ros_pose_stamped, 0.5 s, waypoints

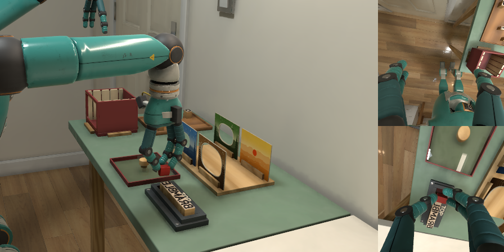R 368 -528 875, 1 1 -100, 97 25 1, 13, tips 0 -15 145, 12 11 146, -12 18 147. L 484 151 1071, 0 0 -100, 0 -100 0, 126, tips 0 75 145, 12 -74 147, -12 -74 147. Base. Camera -52 -1267 1254, 52 79 -33, 85 -53 6
right_pose: {position: {x: 0.3679, y: -0.5285, z: 0.8745}, orientation: {x: 0.614, y: 0.789, z: 0.005, w: 0.002}}
right_gripper: {position: 0.0127}
right_thumb: {thumb_x: 0.0000, thumb_y: -0.0153, thumb_z: 0.1451}
right_index: {index_x: 0.0115, index_y: 0.0112, index_z: 0.1460}
right_middle: {middle_x: -0.0115, middle_y: 0.0178, middle_z: 0.1468}
left_pose: {position: {x: 0.4835, y: 0.1509, z: 1.0709}, orientation: {x: 1.000, y: 0.000, z: 0.000, w: 0.001}}
left_gripper: {position: 0.1261}
left_thumb: {thumb_x: 0.0000, thumb_y: 0.0751, thumb_z: 0.1454}
left_index: {index_x: 0.0115, index_y: -0.0741, index_z: 0.1465}
left_middle: {middle_x: -0.0115, middle_y: -0.0741, middle_z: 0.1465}
base: {forward: 0.0000, left: 0.0000, turn_left: 0.000}

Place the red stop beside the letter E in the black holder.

right_pose: {position: {x: 0.3667, y: -0.5324, z: 0.8596}, orientation: {x: 0.625, y: 0.781, z: -0.004, w: 0.002}}
right_gripper: {position: 0.0002}
right_thumb: {thumb_x: 0.0000, thumb_y: -0.0120, thumb_z: 0.1440}
right_index: {index_x: 0.0115, index_y: 0.0119, index_z: 0.1459}
right_middle: {middle_x: -0.0115, middle_y: 0.0121, middle_z: 0.1450}
left_pose: {position: {x: 0.4837, y: 0.1511, z: 1.0708}, orientation: {x: 1.000, y: 0.000, z: 0.000, w: 0.001}}
base: {forward: -0.0001, left: -0.0001, turn_left: 0.000}
